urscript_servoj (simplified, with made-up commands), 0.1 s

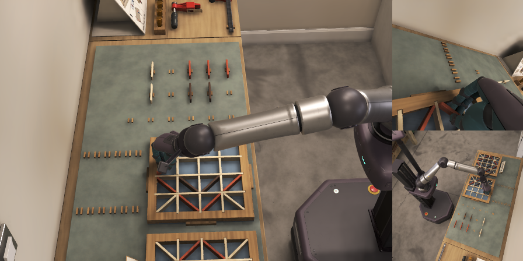R joints -37 57 -41 53 -2 58 63, 734 130 48, 1 -5 -100, 71 -70 4, 1, tips 14 39 124, 23 55 125, 5 55 125, -10 43 56, -22 42 51. Torso joints 570. Base. Camera 658 1020 1254, -1 -64 -77, -100 3 -2
servoj([-0.6434, 1.0001, -0.7125, 0.9174, -0.0299, 1.0170, 1.0976])
rq_move(252)
set_thumb([0.014, 0.039, 0.124])
set_index([0.023, 0.055, 0.125])
set_middle([0.005, 0.055, 0.125])
set_ring([-0.010, 0.043, 0.056])
set_little([-0.022, 0.042, 0.051])
set_torso([0.570])
set_base([0.000, 0.000, 0.0000])

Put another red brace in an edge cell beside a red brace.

servoj([-0.6416, 1.0038, -0.7096, 0.9279, -0.0267, 1.0011, 1.0997])
rq_move(254)
set_thumb([0.016, 0.054, 0.118])
set_index([0.022, 0.048, 0.122])
set_middle([0.005, 0.048, 0.121])
set_ring([-0.010, 0.042, 0.056])
set_little([-0.021, 0.041, 0.051])
set_base([0.000, 0.000, 0.0001])
